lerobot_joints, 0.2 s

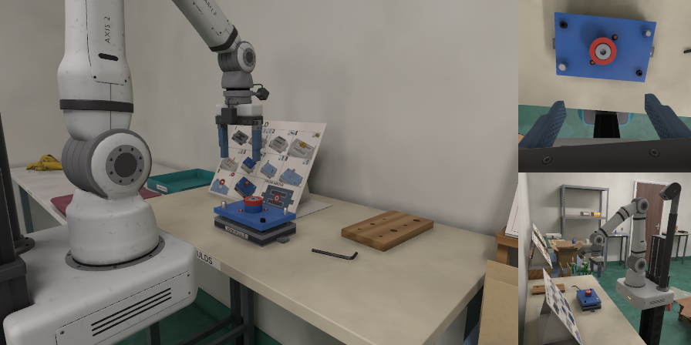R joints -3 -2 133 0 50 -2, 389 19 209, 0 0 -100, 10 -100 0, 90. Torso joints 522. Camera -190 -587 344, 71 67 -21, 68 -73 -2
{"j1.pos": -3.3, "j2.pos": -2.2, "j3.pos": 132.5, "j4.pos": -0.2, "j5.pos": 49.6, "j6.pos": -2.2, "grip.pos": 82, "t1.pos": 521.8}

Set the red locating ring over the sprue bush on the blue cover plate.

{"done": true}
